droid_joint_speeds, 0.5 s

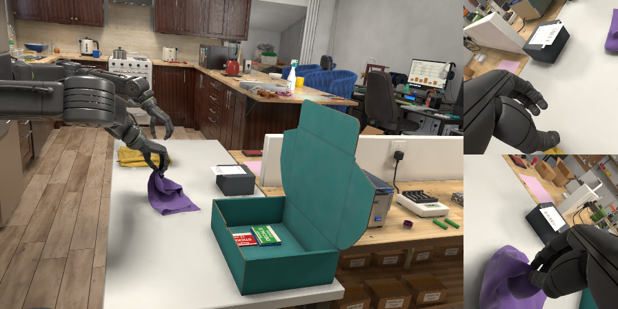R joints 97 21 -113 108 38 -61 89, 535 20 890, 18 0 -98, 93 34 17, 0, tips 14 37 102, 18 50 105, 4 49 104, -10 45 102, -23 47 92. L joints 84 65 -88 99 79 -50 13, 568 283 923, 0 0 -100, -91 42 0, 30, tips 13 -18 105, 18 -61 105, 3 -61 105, -11 -62 102, -23 -63 92. Torso joints 676. Base. Camera 432 -1029 1302, 30 90 -31, 96 -28 9

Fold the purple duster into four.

[-0.23, -0.24, -0.04, 0.01, -0.13, -0.19, 0.24, 1.00, 0.000, 0.000, 0.000, 0.000, 0.000, 0.000, 0.000, 0.000, 0.000, 0.000, 0.000, 0.000, 0.000, 0.000, 0.000, 0.00, 0.02, 0.01, -0.02, 0.04, 0.00, -0.06, 0.63, 0.000, 0.000, 0.000, 0.000, 0.000, 0.000, 0.000, 0.000, 0.000, 0.000, 0.000, 0.000, 0.000, 0.000, 0.000, -0.004, 0.000, 0.000, 0.000]
